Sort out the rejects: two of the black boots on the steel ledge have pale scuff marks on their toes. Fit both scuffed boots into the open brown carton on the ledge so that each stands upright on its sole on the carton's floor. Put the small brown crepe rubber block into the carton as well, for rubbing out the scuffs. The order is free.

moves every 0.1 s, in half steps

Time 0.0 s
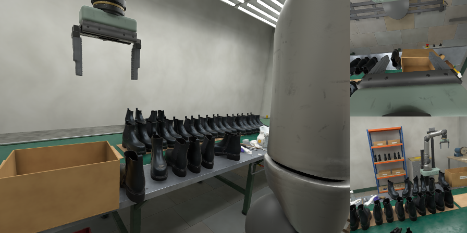C510 R464499352500600500418500443110e542457310

hold
B500498500
B500493500
B500485500
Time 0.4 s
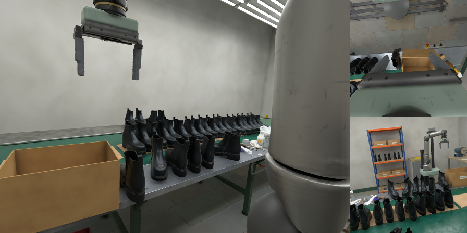C510 R466499354500600500418500443110e543457310

B500477500
B500470500
B500463500
B500457500
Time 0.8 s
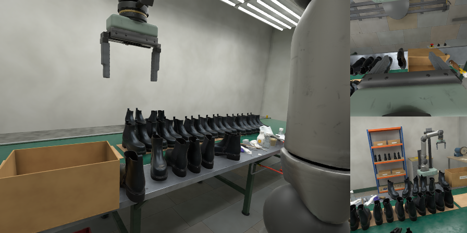C510 R478499362500600500418500443110e554457318

B500451500
B500446500
B500442500
B500438500
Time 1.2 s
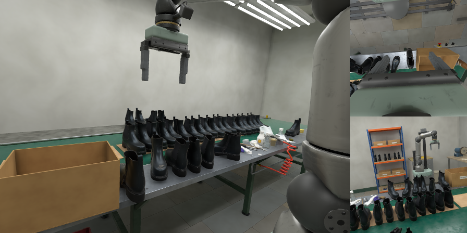C510 R498499376500600500418500443110e573457331

B500435500
B501433500
B501431501
B500430501
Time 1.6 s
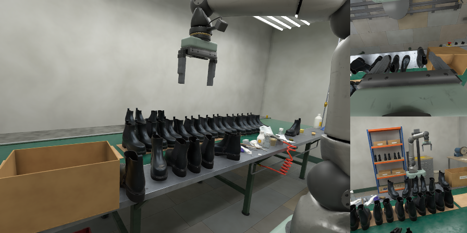C510 R522499393500600500418500443110e597457349

B500430500
B500431500
B500432500
B500435500
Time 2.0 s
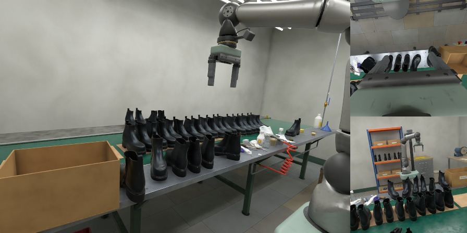C510 R548499411500600500418500443110e623457366

B500438500
B500442500
B500446500
B500452500
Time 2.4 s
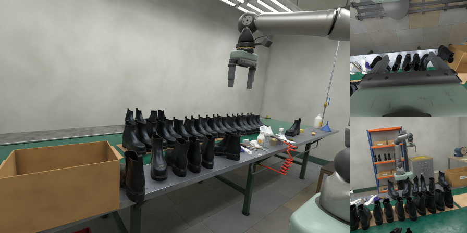C510 R569499426500600500418500443110e644457381

B500458500
B500464500
B500471500
B500478500
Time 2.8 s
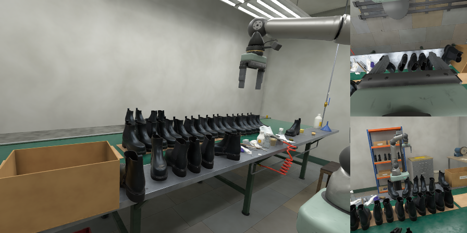C510 R581499434500600500418500443110e658457391

B500486500
B500493500
hold
hold
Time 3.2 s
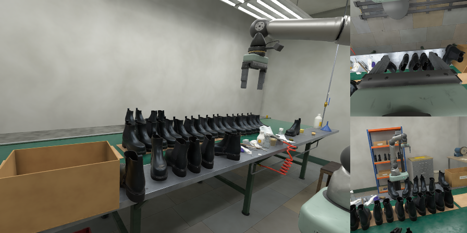C510 R583499436500600500418500443110e661457393

hold
hold
R501502503500502500460
R505512519500510500460
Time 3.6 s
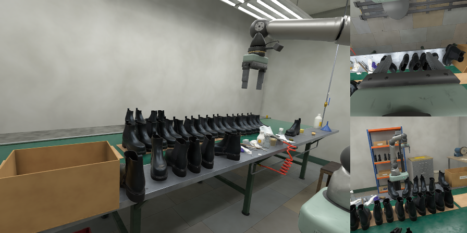C510 R583499436500600500417500444080e661457393

R512522541500520500469
R516536569500532500500
R522550590500544500500
R526558603500550500500
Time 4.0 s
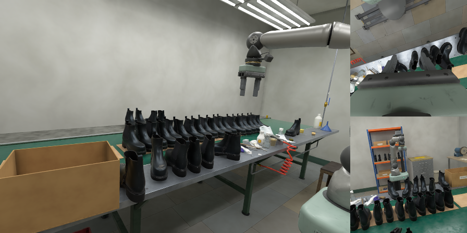C510 R587508453500600500405500469064e658458395

R527560607500554500500
R528562610502554501500
R530562611502554501500
R530560609500554500500
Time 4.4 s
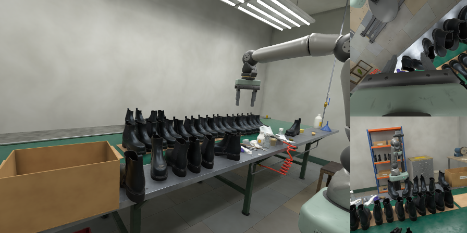C510 R594522477500600500401500510064e648460402

R528562610500554500500
R528562610502554501500
R528560610502554501500
R528560610502554501500
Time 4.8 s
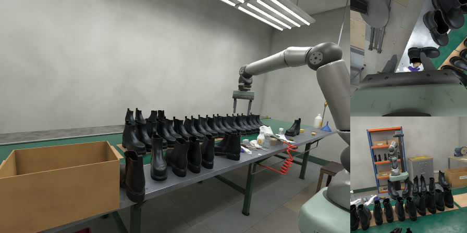C510 R600536501500600499413500550064e635466416

R528562610501554498500
R528562610500554500500
R528562610502554501500
R527564605502554501500
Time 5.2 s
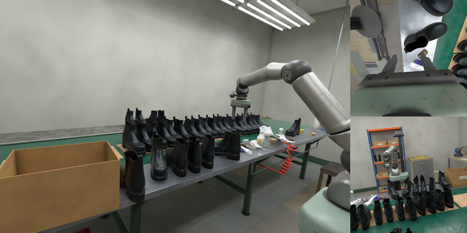C510 R607549526500600499442501581064e626479435

R524566602502552501500
R522574597502552501500
R521582590502552501500
R518592580502550501500
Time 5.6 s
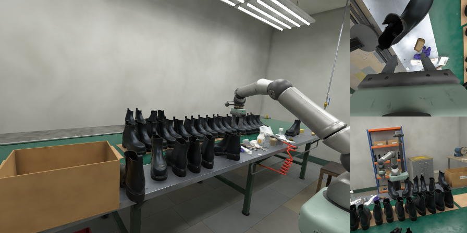C510 R613567546500600500478500598064e624497455

R516598573500550500500
R514598562500546500500
R510592551502540501500
R505570536502530501500
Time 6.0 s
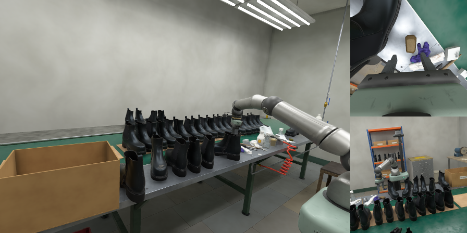C510 R616588559500600499511501599064e627518469

R504546523502520501500
R502524512
hold
R498500499500500500500
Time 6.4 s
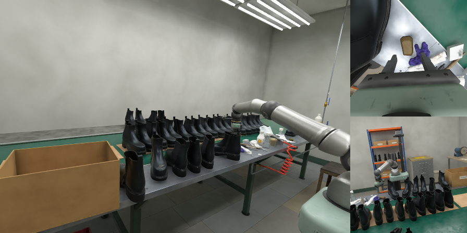C510 R617592561500600500518500598064e628524472

R498498499
hold
R500502500
R491516501
R483532500
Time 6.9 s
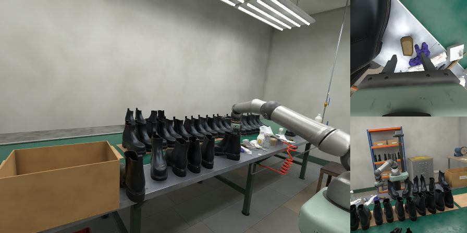C510 R616593561500600500518500598064e628525472

R475550499500498500500
R475560499
R483560500500498500500
R494552500e488530502
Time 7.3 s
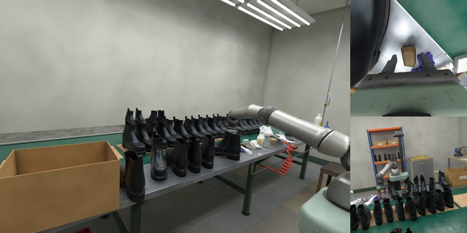C510 R611606561500600500516500599064e626531473

R500538500
R500528500
R499512502
R500504500
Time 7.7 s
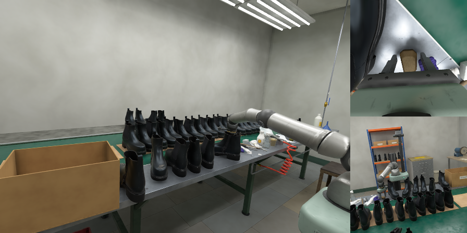C510 R611612561500600500516500599064e625535474

hold
R500500500500500500497
hold
R500500500500500500497
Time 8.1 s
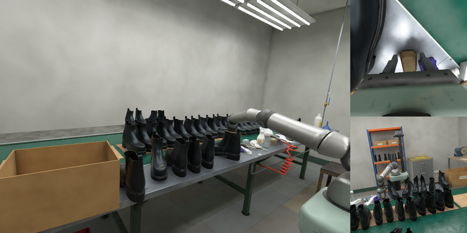C510 R611612561500600500516500599061e625535474

hold
R500500500500500500497
R500500500
R500500500500500500497
